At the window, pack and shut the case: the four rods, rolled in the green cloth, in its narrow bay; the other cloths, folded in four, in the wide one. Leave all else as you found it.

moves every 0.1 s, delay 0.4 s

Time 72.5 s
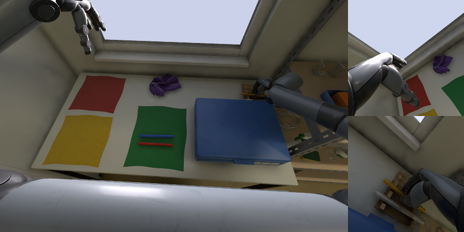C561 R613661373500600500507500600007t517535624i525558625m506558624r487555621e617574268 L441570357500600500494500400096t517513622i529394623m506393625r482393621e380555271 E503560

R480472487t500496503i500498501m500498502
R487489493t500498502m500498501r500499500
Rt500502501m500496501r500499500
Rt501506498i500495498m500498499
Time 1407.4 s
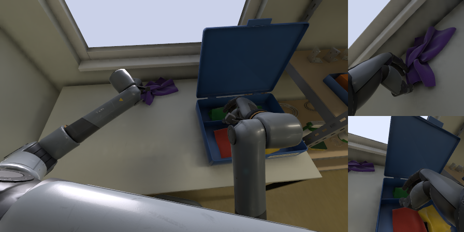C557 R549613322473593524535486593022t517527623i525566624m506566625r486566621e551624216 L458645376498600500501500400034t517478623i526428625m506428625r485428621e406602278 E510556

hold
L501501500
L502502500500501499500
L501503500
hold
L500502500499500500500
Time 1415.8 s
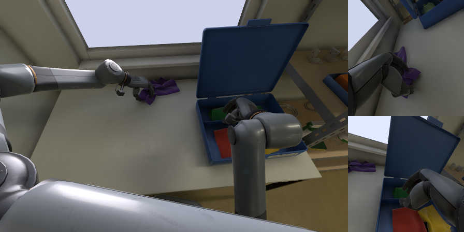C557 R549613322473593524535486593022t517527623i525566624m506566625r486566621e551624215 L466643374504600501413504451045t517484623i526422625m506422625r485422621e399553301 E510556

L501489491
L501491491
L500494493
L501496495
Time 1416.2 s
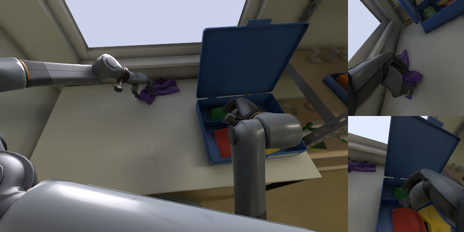C557 R549613322473593524535486593022t517527623i525566624m506566625r486566621e551624215 L466637373504600501413504451046t517484623i526422625m506422625r485422621e397549300 E510556

L501498497
hold
hold
Lm500501500r500501500
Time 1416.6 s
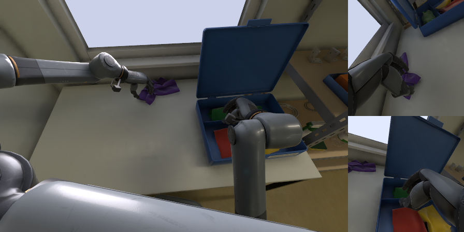C557 R549613322473593524535486593022t517527623i525566624m506566625r486566621e551624216 L466633369504600502413504452046t517484623i526422625m506422625r485422621e395546298 E510556

L500501501500502500500t500495500i500505500m500505500r500505500
L500503501500504500500
L501506502500507500500i500505500m500505500r500505500
L502508503500508501500t500496500i500505500m500504500r500504500
L502509504500509501500t499500500i500501500m500501500
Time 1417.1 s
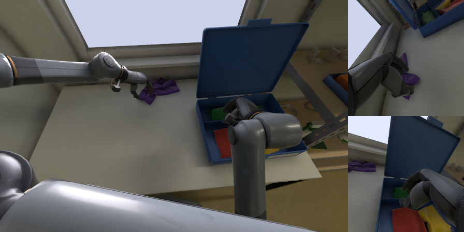C557 R549613322473593524535486593022t517527623i525566624m506566625r486566621e551624215 L467633368504600501413504452046t517484623i526422625m506422625r485422621e395545297 E510556

L502510504500509501500t500494499i500503499m500502499
L502511503500507501500t500499500i500501500m500501500
L501512502500505501500t501496500i500503500m500502500
L501512500t501490498i499507499m500504499
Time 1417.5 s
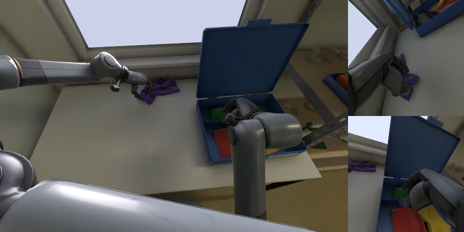C557 R549613322473593524535486593022t517527623i525566624m506566625r486566621e551624215 L467635369503600501409503460035t517479623i526428625m506428625r485428621e397548299 E510556

L501512500t500499500i500501500m500501500
L500511500t499502500i500498500m500499500
L500509500t499506501m500498501
L501506500
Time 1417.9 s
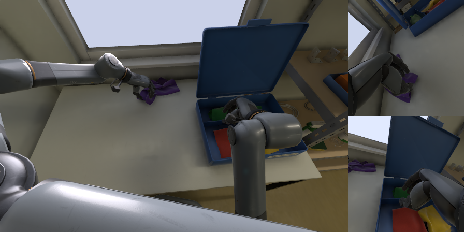C557 R549613322473593524535486593022t517527623i525566624m506566625r486566621e551624215 L468640370502600501405502470030t517476623i526430624m506430624r485429621e399552302 E510556

L501505500
hold
hold
hold
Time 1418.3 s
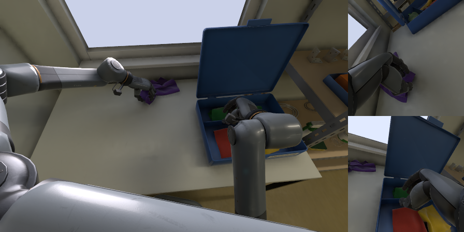C557 R549613322473593524535486593022t517527623i525566624m506566625r486566621e551624215 L468645370502600500405502470028t517475623i526431624m506431624r485429621e400555303 E510556

L499500500
L499502499
hold
L500501500
hold
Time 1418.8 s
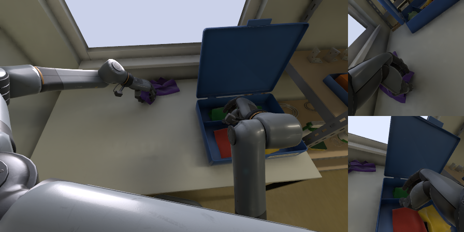C557 R549613322473593524535486593022t517527623i525566624m506566625r486566621e551624215 L468646371502600501405502470030t517476623i526430624m506430625r485429621e401556303 E510556

hold
hold
L500501500
L500502500m500499500
L500503500
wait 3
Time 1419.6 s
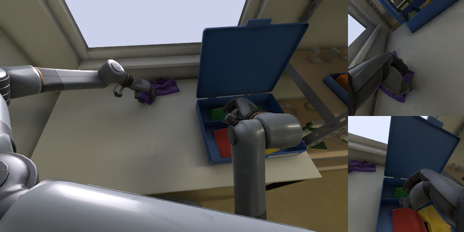C557 R549613322473593524535486593022t517527623i525566624m506566625r486566621e551624215 L468647370502600501405502470030t517476623i526430624m506430625r485429621e401557303 E510556

L500503500m500499501
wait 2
Lt500498500i500501500m500501501r500503500
L499503499t500496500i500504500m500504500r500505500
Lr500505500
Lt500496500i500504500m500504500r500505500
Lt500496500i500504500m500504500r500505500
Lm500503501r500505500
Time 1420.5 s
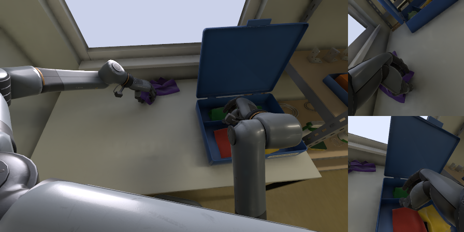C557 R549613322473593524535486593022t517527623i525566624m506566625r486566621e551624216 L468647371502600501405502470030t517477623i526430624m506431624r485430621e401557303 E510556

Lt500496500i500504500m500503501r500505500
L500503500t500495500i500504500m500504501r500505500
Li500504500m500504500r500505500
Lt500495500i500504500m500504500r500505500
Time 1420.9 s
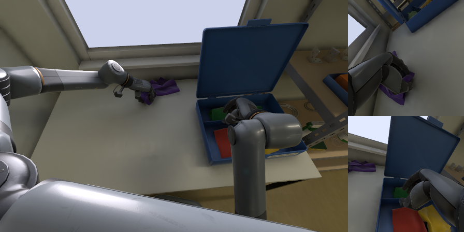C557 R549613322473593524535486593022t517527623i525566624m506566625r486566621e551624216 L468647371502600501405502470021t516473623i525435624m506436624r486436621e401557303 E510556

Lt500495500i500504500m500504500r500506500
Lt500495500i500504500r501506500
Lt500494500i500504500m500504501r501506500
Lt501493500i500505500m500504501r500505500
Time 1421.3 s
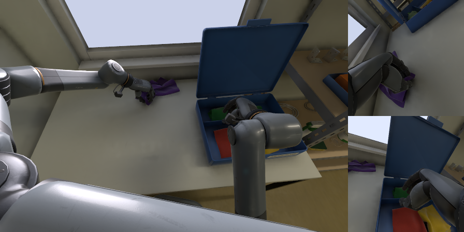C557 R549613322473593524535486593022t517527623i525566624m506566625r486566621e551624216 L468647371502600501405502470012t516469624i525440624m506441624r486442621e401557303 E510556

Lt501493499i500505500m500504500
Lt501492499i500505500m500505500
Lt500491499i499506499m500505500
Lt500496499m500505500
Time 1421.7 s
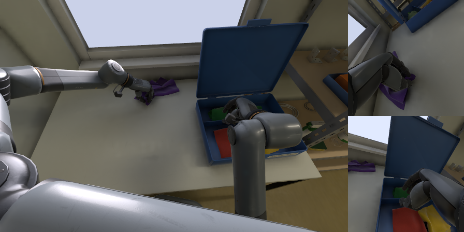C557 R549613322473593524535486593022t517527623i525566624m506566625r486566621e551624216 L468647371502600501405502470005t516466624i524444625m506445624r487449621e401557303 E510556

Lt502485495i499508497m500503498
L499504500t503474490i499514494m500506496
Lt504466486i499517493m500508496
L499503499
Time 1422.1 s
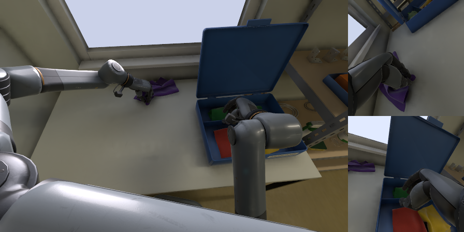C557 R549613322473593524535486593022t517527623i525566624m506566625r486566621e551624216 L468646371502600501405502470000t516464625i524448625m506449625r487452621e401557303 E510556

L499503499m500509496
hold
L498503500i499517492
L498503499
